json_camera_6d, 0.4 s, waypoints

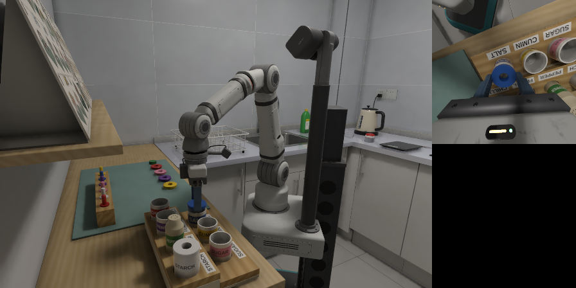R -58 167 732, 0 97 24, 19 23 -95, 53. Base. Camera 435, 0 -97 -24
{"arm": {"position": [-0.058, 0.167, 0.732], "rotation": [0.982, -0.041, 0.184, 0.188, 0.234, -0.954], "gripper": 0.053}, "base": [0.000, 0.000, 0.000]}

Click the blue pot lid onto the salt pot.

{"arm": {"position": [-0.058, 0.182, 0.737], "rotation": [0.982, -0.041, 0.184, 0.188, 0.234, -0.954], "gripper": 0.045}, "base": [0.000, 0.000, 0.000]}
